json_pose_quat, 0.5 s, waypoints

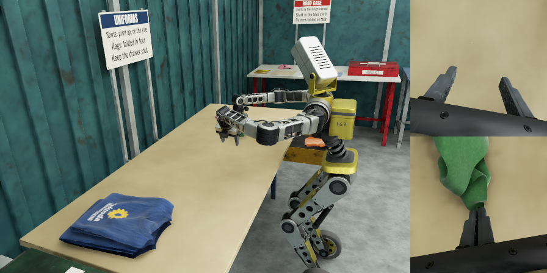R 529 -126 864, -1 0 -100, -99 10 1, 2. L 453 233 953, 5 -46 -89, -99 7 -9, 69. Base. Camera -102 1711 1620, 40 -84 -37, -91 -41 -5
{"right": {"position": [0.529, -0.126, 0.864], "rotation": [0.003, 0.670, -0.742, -0.003], "gripper": 0.002}, "left": {"position": [0.453, 0.233, 0.953], "rotation": [0.141, 0.652, -0.719, 0.192], "gripper": 0.069}, "base": [0.000, 0.000, 0.000]}

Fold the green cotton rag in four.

{"right": {"position": [0.532, -0.066, 0.867], "rotation": [0.000, 0.734, -0.680, -0.001], "gripper": 0.001}, "left": {"position": [0.453, 0.246, 0.958], "rotation": [0.147, 0.652, -0.718, 0.194]}}
